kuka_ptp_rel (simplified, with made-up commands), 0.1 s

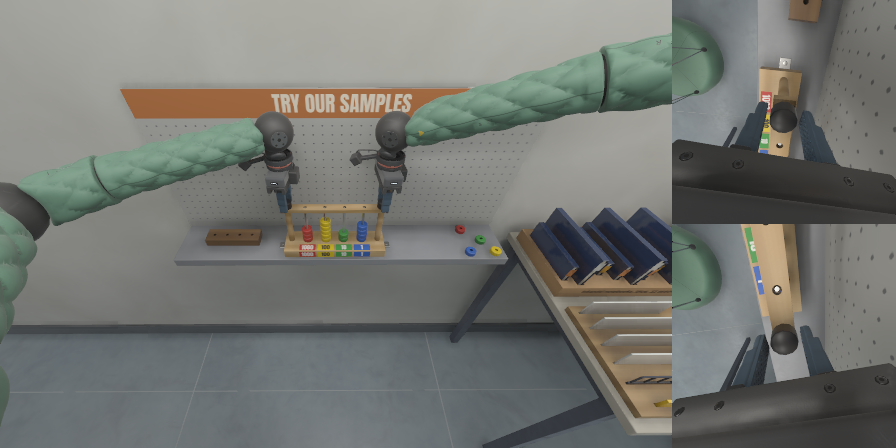R joints 110 37 -124 109 -81 65 -29, 735 -138 179, 0 0 -100, 100 8 0, 38. L joints 75 41 -78 109 80 -95 -32, 737 134 178, 0 0 -100, 99 -13 0, 38. Torso joints 758. Base. Head 0 44. Camera 148 -1 670, 71 -1 -70, -1 -100 0

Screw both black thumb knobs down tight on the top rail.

R: PTP_REL {A1 -0.49, A2 0.23, A3 0.65, A4 -0.04, A5 -0.34, A6 0.51, A7 -11.89}
L: PTP_REL {A1 -0.47, A2 -0.08, A3 0.57, A4 -0.04, A5 -0.26, A6 -0.38, A7 12.05}
